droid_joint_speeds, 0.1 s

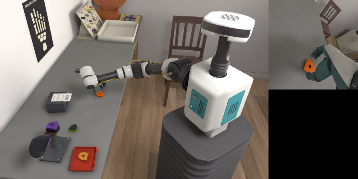R joints 2 64 72 40 -109 135, 230 -705 42, 0 0 -100, -90 -44 0, 53, tips 15 13 124, 24 81 125, 6 81 125, -10 40 66, -21 39 59. Torso joints 331. Base. Camera 688 455 979, -43 -67 -60, -85 53 2

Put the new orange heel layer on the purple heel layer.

[0.02, -0.09, -0.07, -0.10, 0.05, -0.03, 0.43, -0.001, -0.018, 0.000, 0.000, 0.012, -0.001, 0.000, 0.020, 0.000, 0.000, 0.000, 0.000, 0.000, 0.000, 0.000, 0.000, 0.000, 0.000, 0.00]
